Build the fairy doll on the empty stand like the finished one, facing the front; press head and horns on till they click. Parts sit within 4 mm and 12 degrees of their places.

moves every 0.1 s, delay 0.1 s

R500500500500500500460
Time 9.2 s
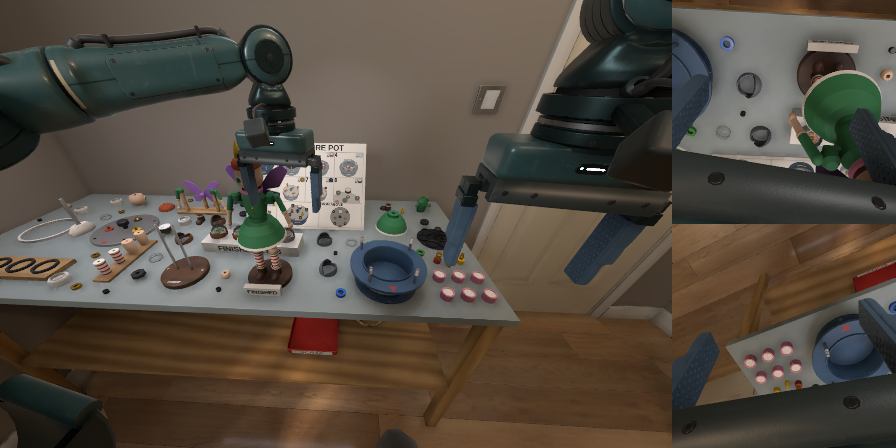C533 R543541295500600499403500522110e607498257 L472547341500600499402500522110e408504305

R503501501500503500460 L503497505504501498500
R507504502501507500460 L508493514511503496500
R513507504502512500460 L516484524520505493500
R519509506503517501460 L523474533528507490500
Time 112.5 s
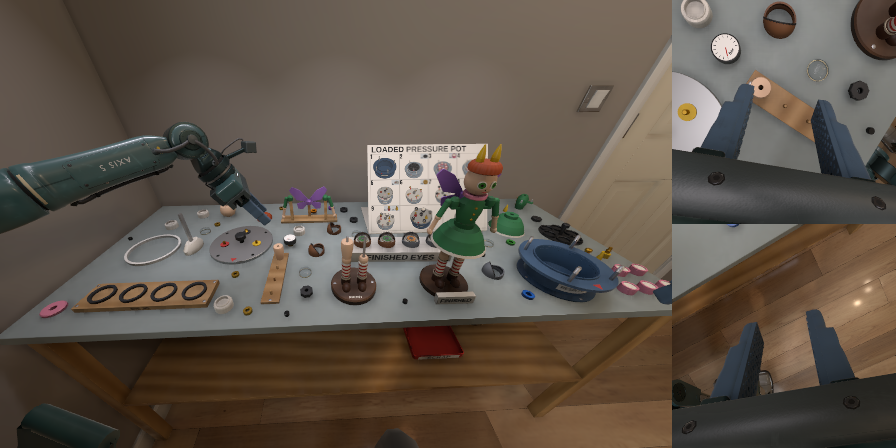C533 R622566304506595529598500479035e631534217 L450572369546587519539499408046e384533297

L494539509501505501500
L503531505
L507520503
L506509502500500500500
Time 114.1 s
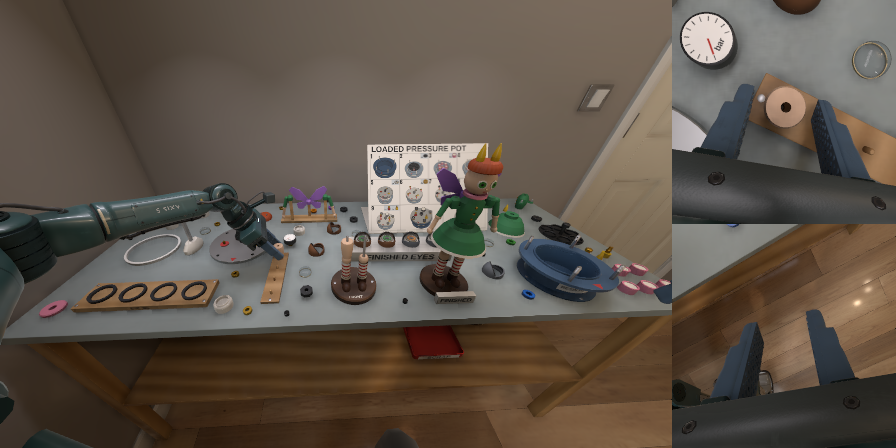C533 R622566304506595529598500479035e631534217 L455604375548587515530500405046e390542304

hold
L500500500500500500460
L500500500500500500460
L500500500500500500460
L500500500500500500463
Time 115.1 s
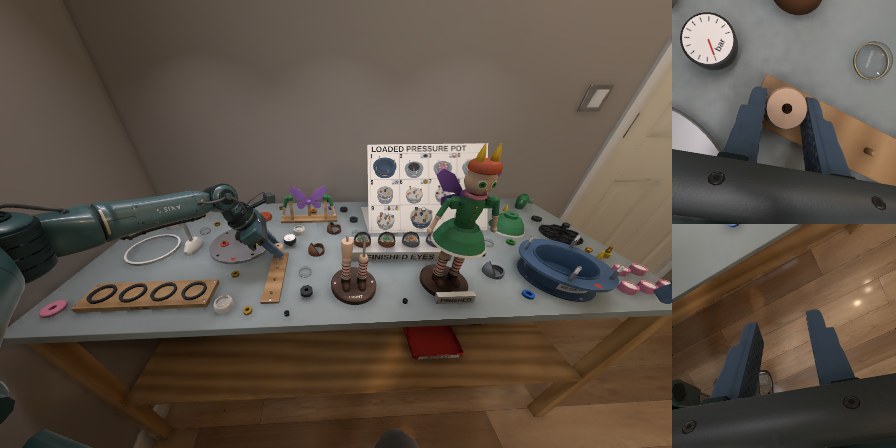C533 R622566304506595529598500479035e631534217 L455603375548587515530500405027e390542304

L499470500
L501462498e499485499
L504454497e500481499
L508449494e501479499
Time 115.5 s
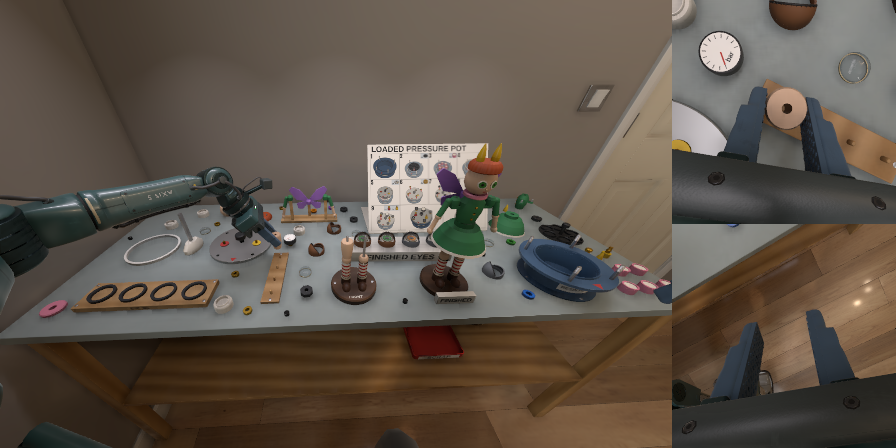C533 R622566304506595529598500479035e631534217 L454592375548587516531500405027e389538303

L513448492
L520451488
L527457483
L535465478500501500500
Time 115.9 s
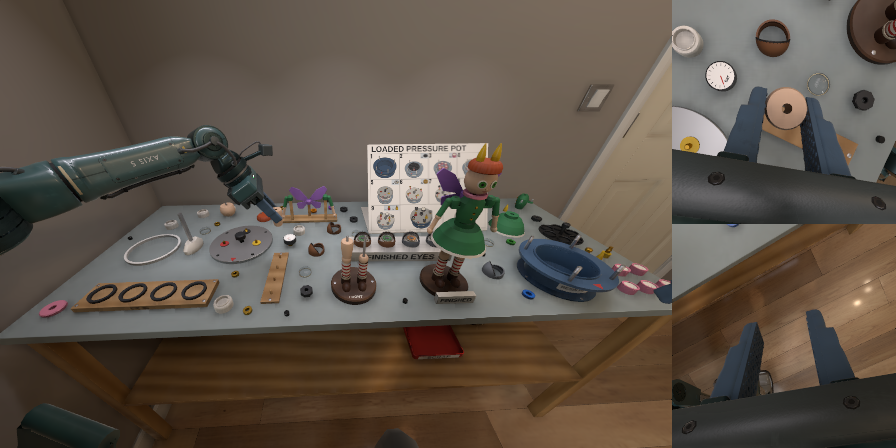C533 R622566304506595529598500479035e631534217 L460570372548587516531500405027e390530303

L542477474
L546487472
L548495471
L548499471e518488510
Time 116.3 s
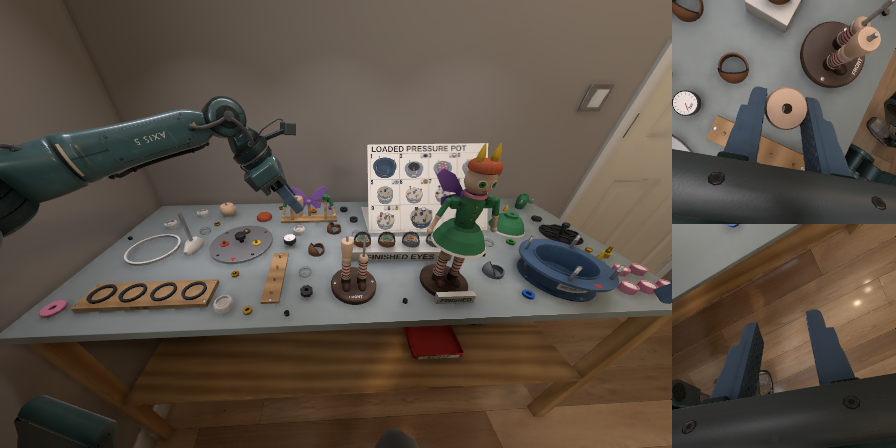C533 R622566304506595529598500479035e631534217 L476559362547587516530501405027e395524305

L548501471
L543501474499500500500
L533500479
L521500487
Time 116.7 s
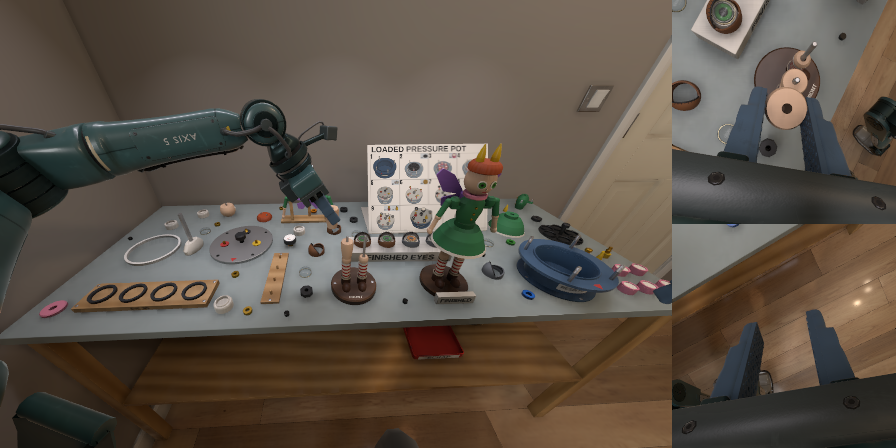C533 R622566304506595529598500479035e631534217 L496560350547587515530500405027e403520309

L509500494
hold
hold
hold
hold
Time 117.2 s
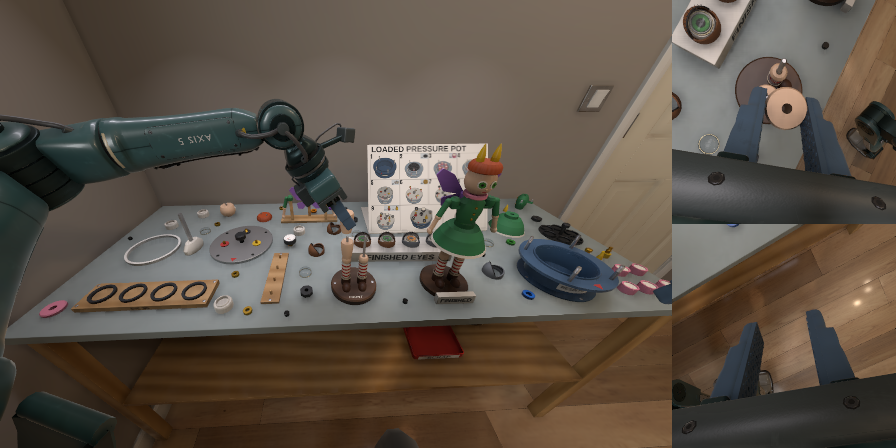C533 R622566304506595529598500479035e631534217 L501560347547587515530500405027e406519311

L506501503
L514503505
L522506508
L526507510
L520509508
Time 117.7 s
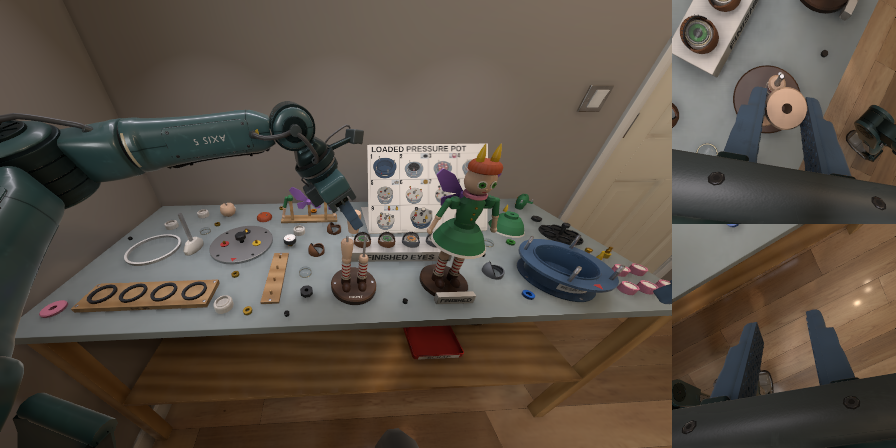C533 R622566304506595529598500479035e631534217 L506561349547587515530500405027e411519313

L511510504500500499500
L504506501
hold
hold
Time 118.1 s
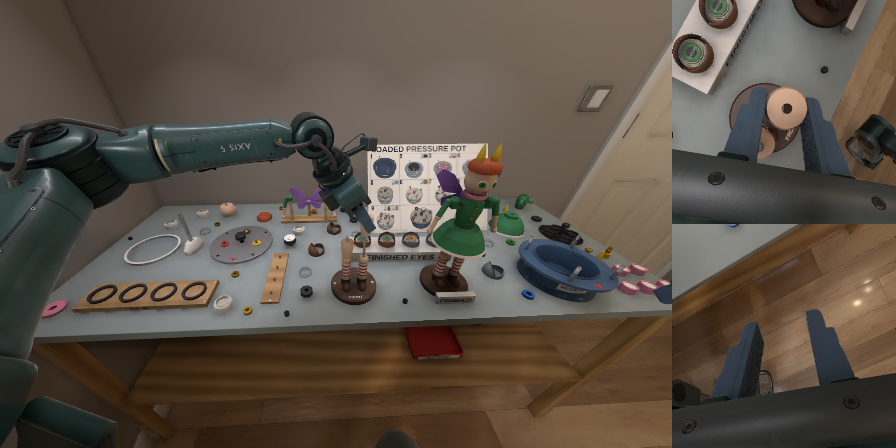C533 R622566304506595529598500479035e631534217 L512564351548586515530500405027e416520316

hold
L499500500
L499501500
L499502500
L499504500
L500505500
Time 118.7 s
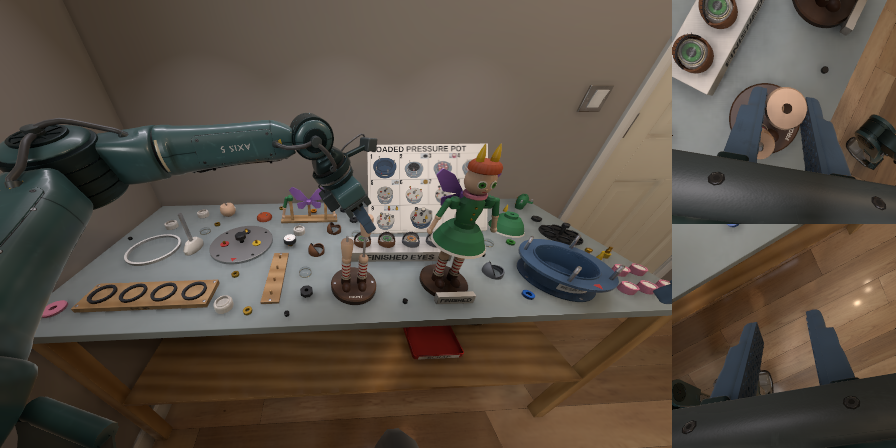C533 R622566304506595529598500479035e631534217 L512565351548586515530500405027e416520316

L500506500
L500506500
L500504500
L500503500
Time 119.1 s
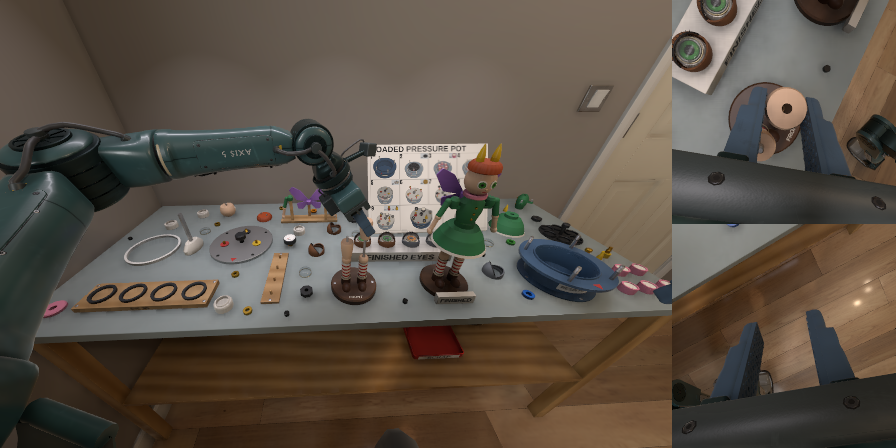C533 R622566304506595529598500479035e631534217 L512567351548586515530500405027e416521316

hold
hold
hold
L500501500
L500507500
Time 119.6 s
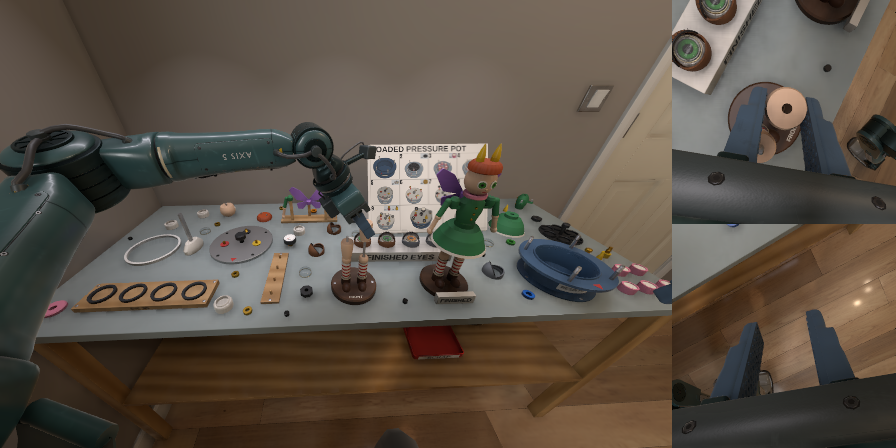C533 R622566304506595529598500479035e631534217 L512568351548587515530500405027e416522316

L500515500501500501500
L500525501
L500529500500500500500
L499523500
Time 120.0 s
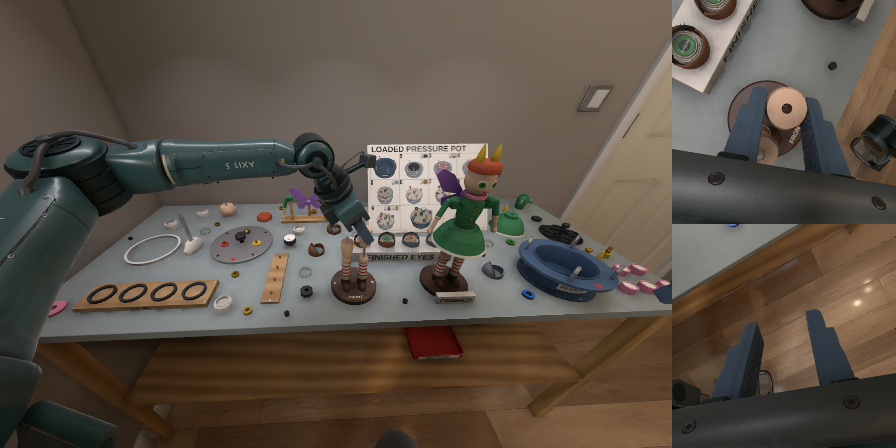C533 R622566304506595529598500479035e631534217 L512574351547587516530501405027e416524317

L499512500
L500505500
hold
hold
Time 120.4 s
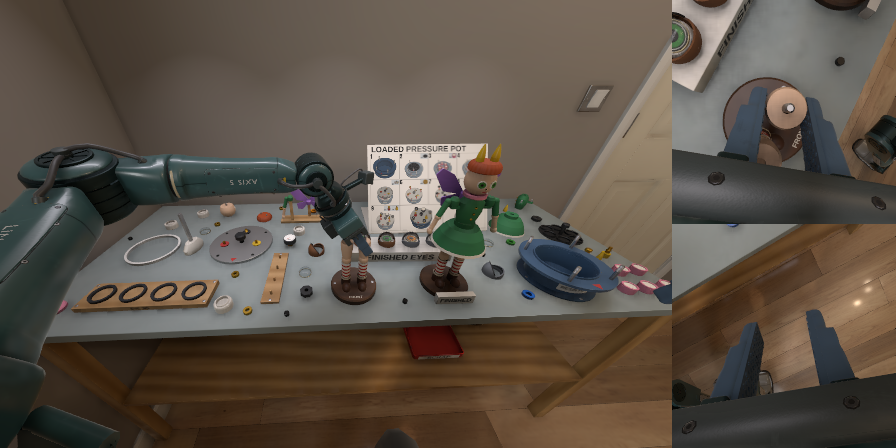C533 R622566304506595529598500479035e631534217 L512580351548587516530501405027e416527317

L500500501500500500513
hold
L500500500
hold
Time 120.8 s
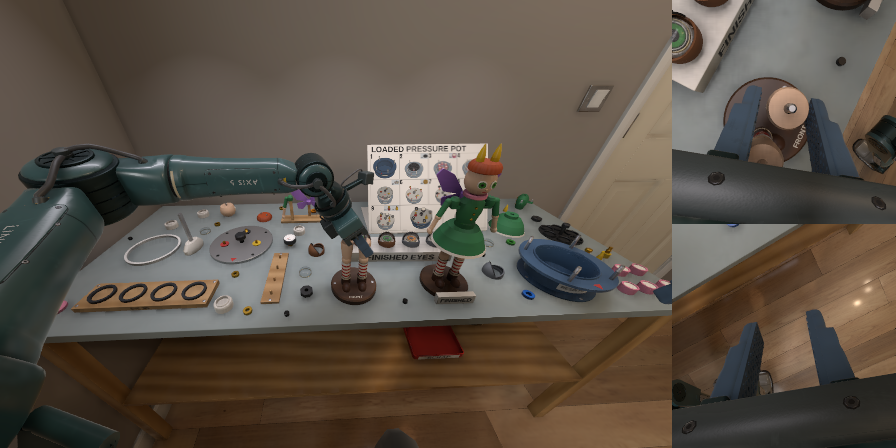C533 R622566304506595529598500479035e631534217 L512580351547587516530501405040e416527317

L499499500
L496493499
L492486497
L488477496
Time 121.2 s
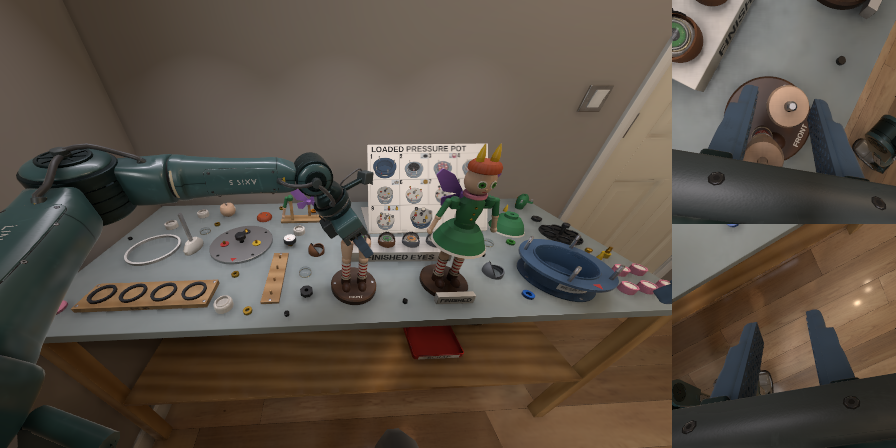C533 R622566304506595529598500479035e631534217 L511579351548587516530501405040e415527317

L485473495
L486475496
L490482497
L495491498
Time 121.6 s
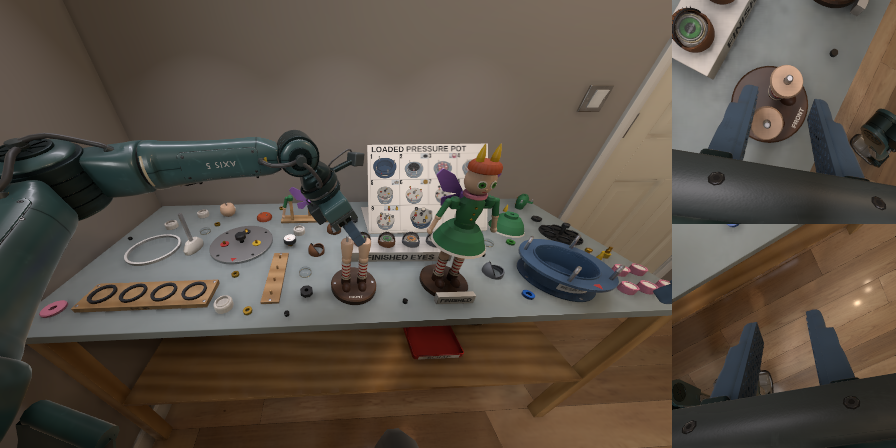C533 R622566304506595529598500479035e631534217 L506569349548586516530501405040e410523314

L498497499
hold
hold
L483501504500496500483
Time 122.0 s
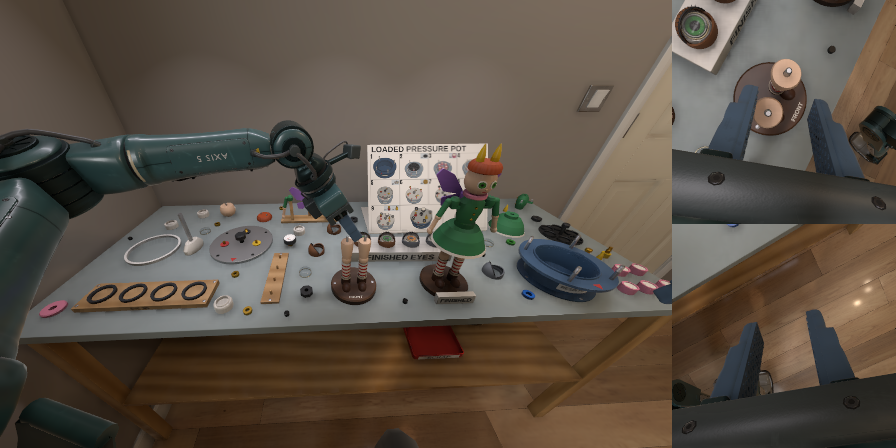C533 R622566304506595529598500479035e631534217 L504567349548587515530500405040e409522313

L465503509500492500500
L451504512500489500500e466503480
L446505513499488500500
L444505514499488500500
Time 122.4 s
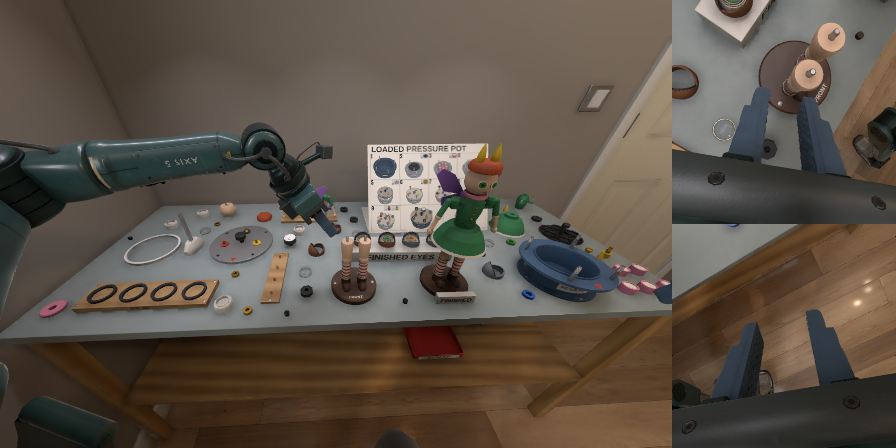C533 R622566304506595529598500479035e631534217 L489568352545587521541500409023e400524308

L443505514500488500500
L443505513500487500500
L443505513500487501500
L443505514500487501500
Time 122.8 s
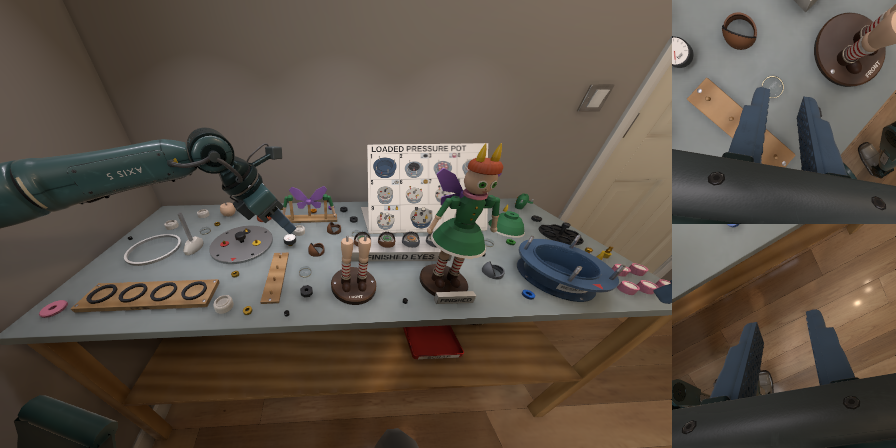C533 R622566304506595529598500479035e631534217 L466570357541586528557500418023e385528297

L443505514500488500500
L443505513500488500500e482506475
L443505513500487500500
L444504513500487500500
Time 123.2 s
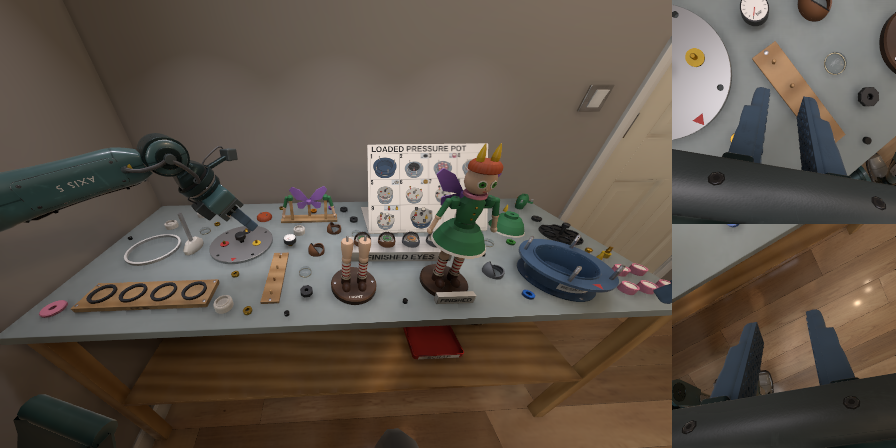C533 R622566304506595529598500479035e631534217 L442572363535587535571500429023e377532287

L443505513500487501500
L443504513500487501500
L443504513500487500500
L443505513500488500500
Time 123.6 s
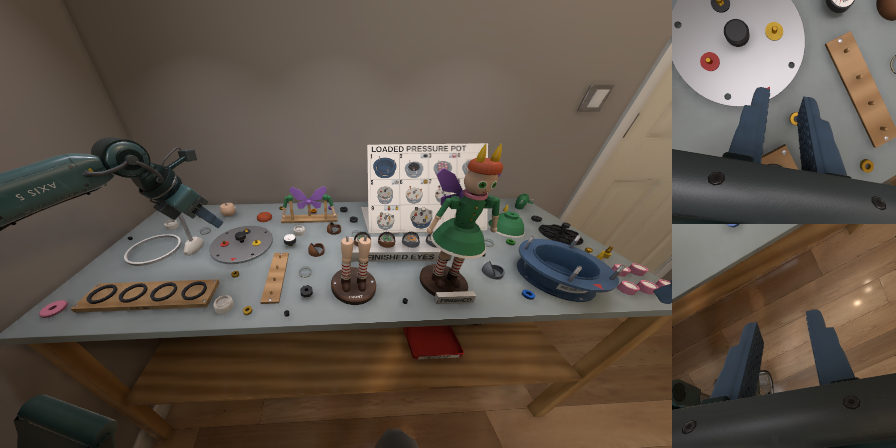C533 R622566304506595529598500479035e631534217 L418574368528587541583500444023e372536279

L443505513500488500500
L444505513500487500500
L445505513500487500500
L451509513501489501500
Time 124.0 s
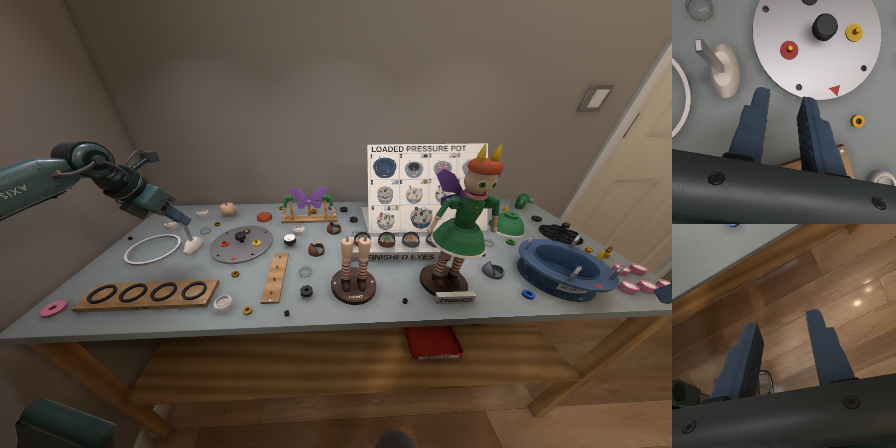C533 R622566304506595529598500479035e631534217 L394576373521587545592499460023e370537275

L460513514501491501500
L479517514500494501500
L495517512
L502511507
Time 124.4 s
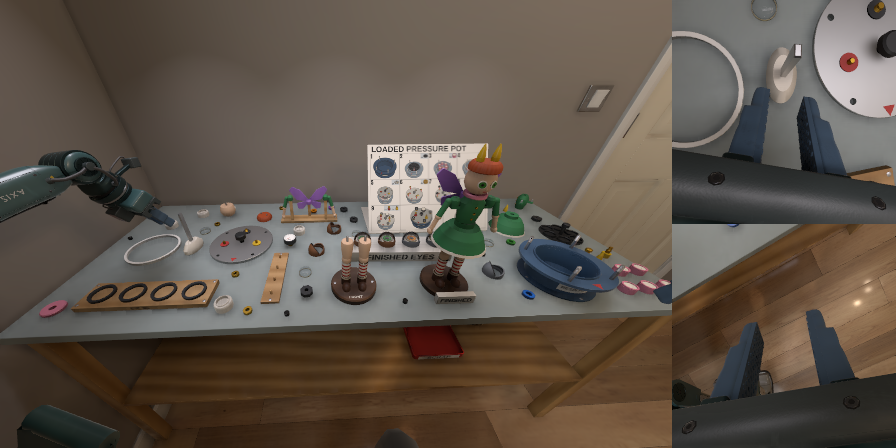C533 R622566304506595529598500479035e631534217 L380582379515587548596500470023e371538277

L501504502
hold
L500500500
L500501500
L502507502500496499500e501498500
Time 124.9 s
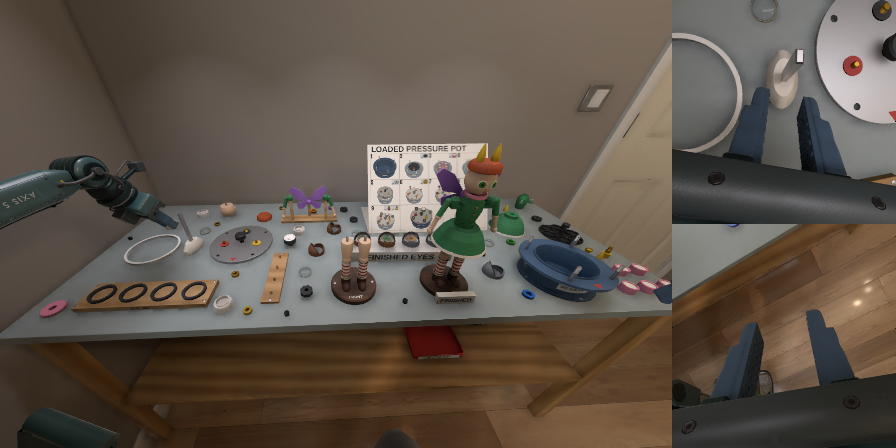C533 R622566304506595529598500479035e631534217 L380584380514587548596501470023e372538279

L504514504500492499500e501499501
L506521508500490499500e504498506
L506527510500490499500e505500511
L505527513500493500500e507502513
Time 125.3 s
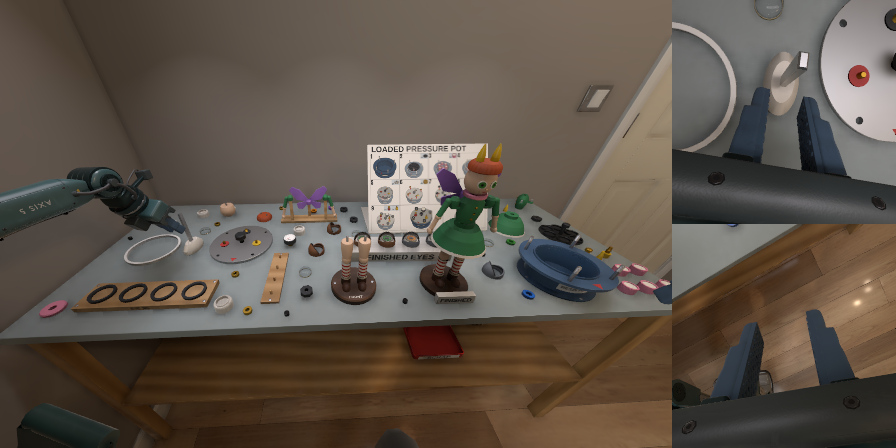C533 R622566304506595529598500479035e631534217 L382591382510587549598499481023e372538280

L503526513
L502520511
L501515508
L501508504
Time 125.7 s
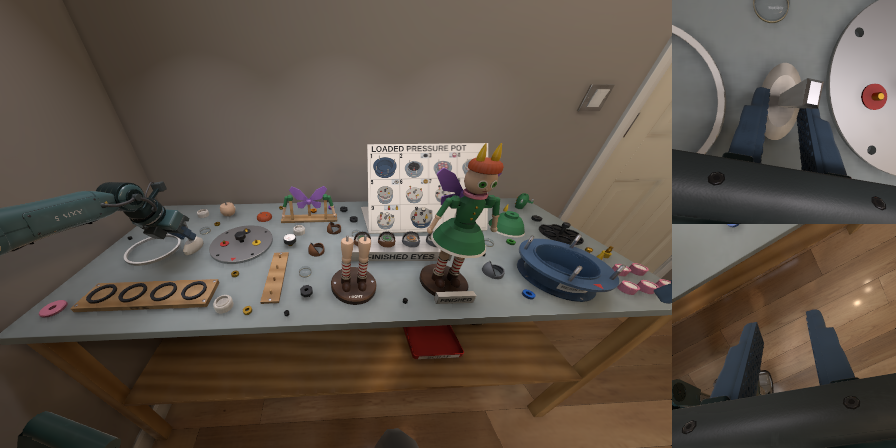C533 R622566304506595529598500479035e631534217 L383600387508587549599500485023e376538286

hold
hold
L500499500500500500476
hold
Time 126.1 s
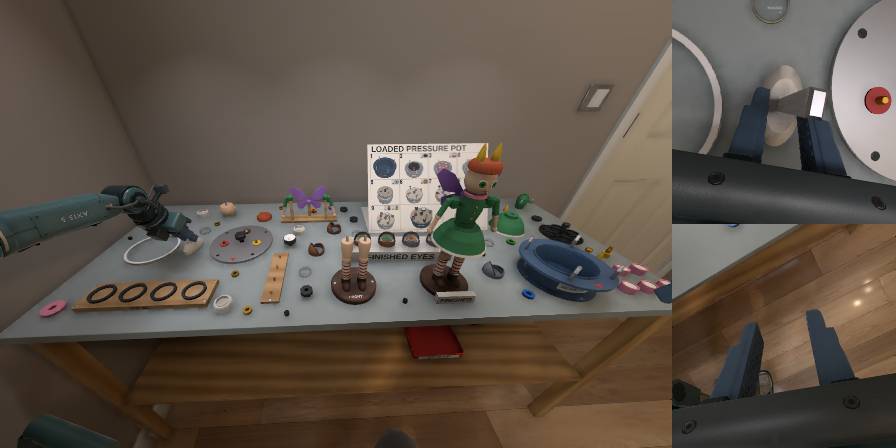C533 R622566304506595529598500479035e631534217 L383601388507587549599500485023e376539287

L500500500
hold
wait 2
L500499500
L500492500
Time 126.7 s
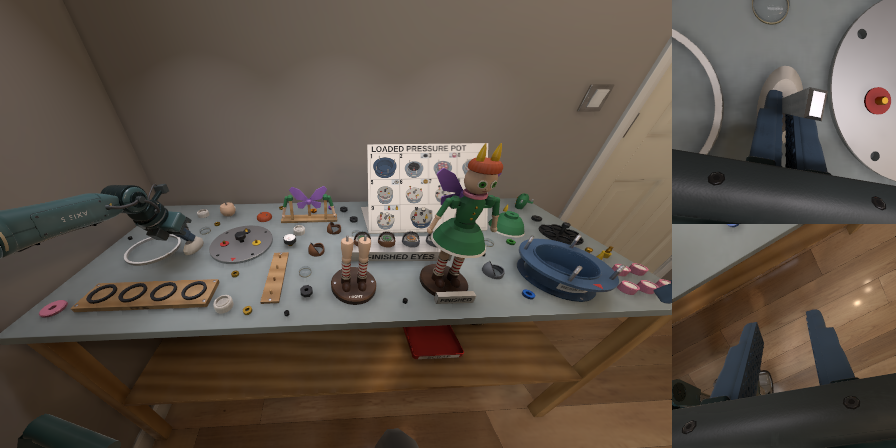C533 R622566304506595529598500479035e631534217 L383601388507587549599500485005e376539287

L502483499500501500500
L516478491500506500500
L532477483499511500500
L543479477498514501500
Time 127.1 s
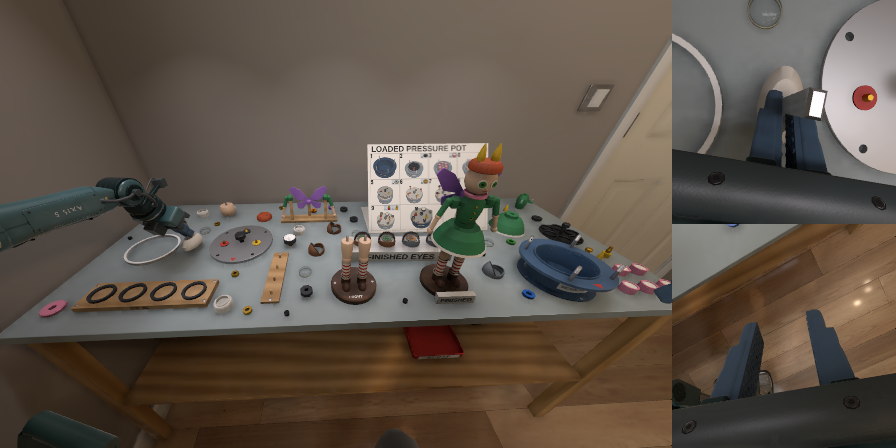C533 R622566304506595529598500479035e631534217 L386596386509587549598500482005e375538285

L548481474498515501500
L550482474499516500500
L550482474500517500500
L550482474501517499500
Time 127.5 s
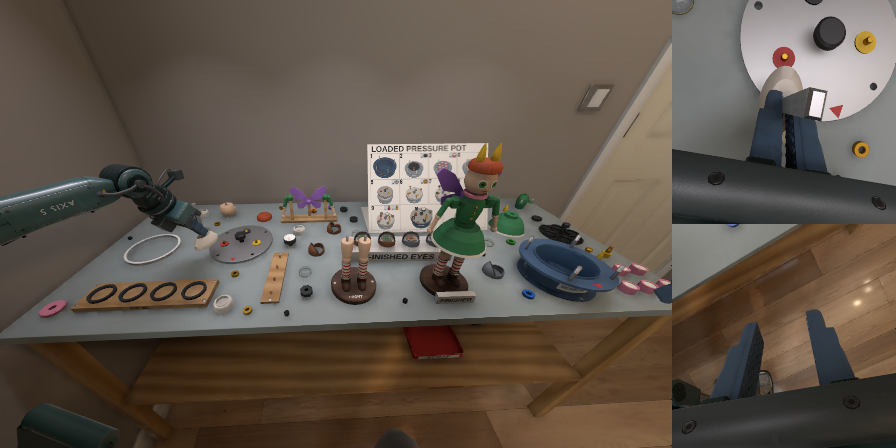C533 R622566304506595529598500479035e631534217 L405587376518588544592500462005e373537281

L551482474502517498500
L551482475504517497500e500496498
L551482475505517496500e499495497
L552481475505516495500
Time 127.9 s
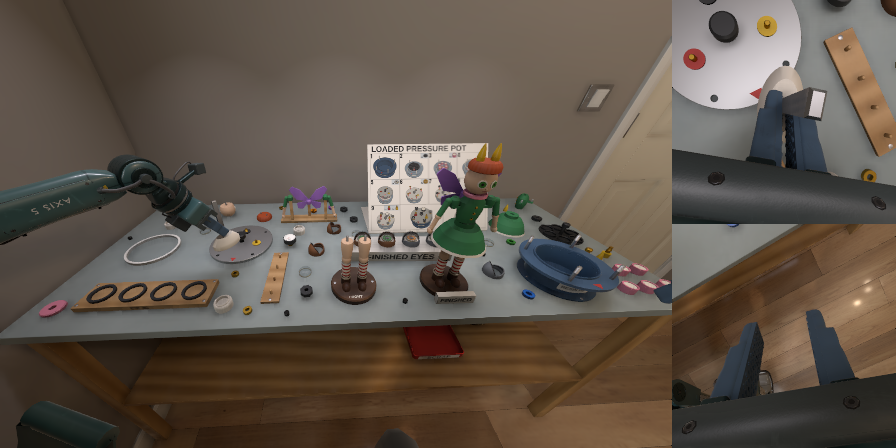C533 R622566304506595529598500479035e631534217 L427580366530586541580500441005e372537279

L552481475504516495500
L552481477504517496500
L551480478503517497500
L551479479501516498500
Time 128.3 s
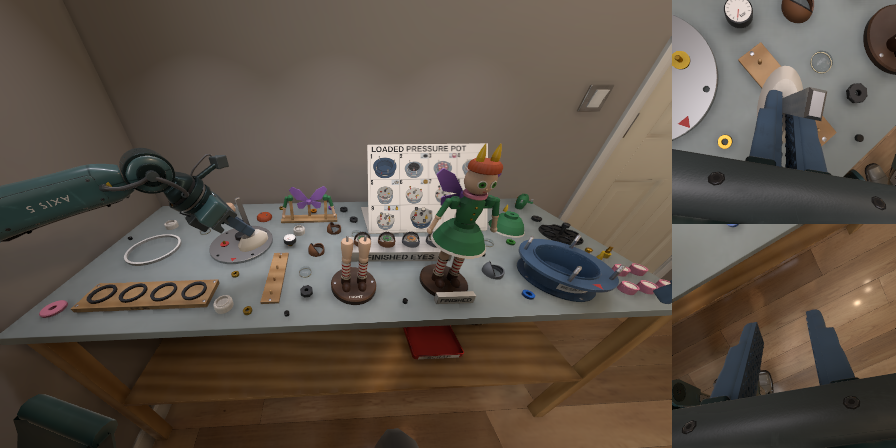C533 R622566304506595529598500479035e631534217 L448572356545581538564500423005e373535280

L551478481499516500500
L552477483498516502500e525477531
L551477485498516504500
L551480485499516505500
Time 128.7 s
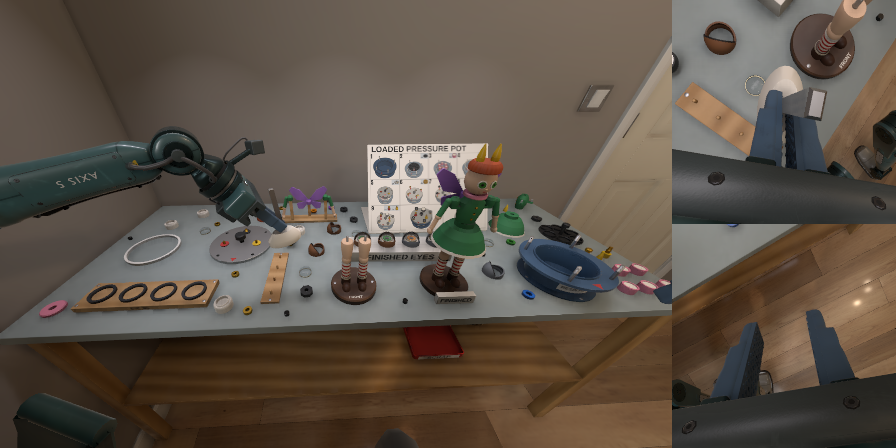C533 R622566304506595529598500479035e631534217 L470563348553581526544500410005e380529291

L553484485499517504500
L555489485499517504500
L553494486499517504500
L545497488499515503500
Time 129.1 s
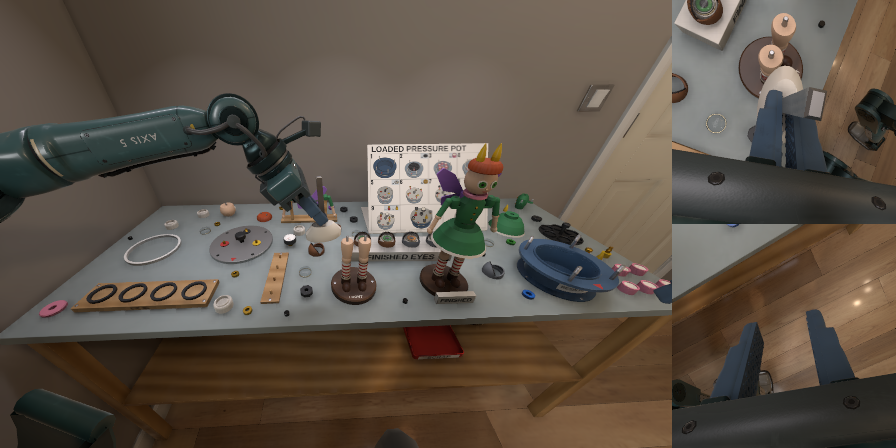C533 R622566304506595529598500479035e631534217 L492556342552585512522500402005e396520305

L535498490500512501500e531492515
L519499495500506500500
L507500498500502500500
L500500500
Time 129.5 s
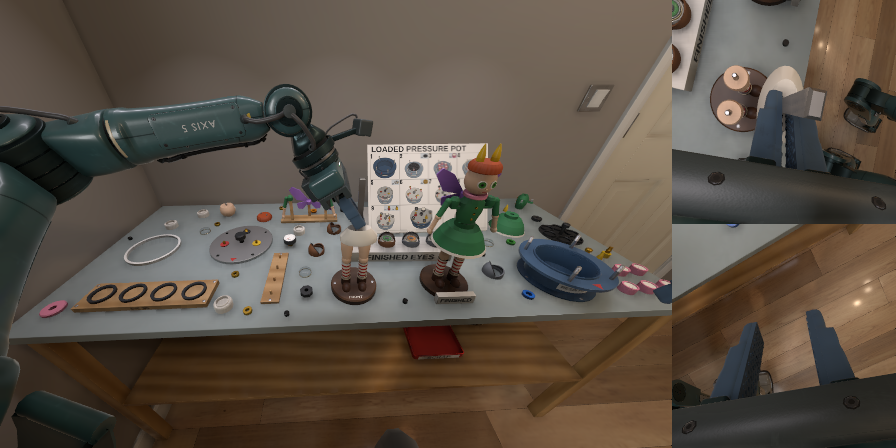C533 R622566304506595529598500479035e631534217 L507555338550586502505500400005e409517312

hold
L499500502
L499501508
L499503515
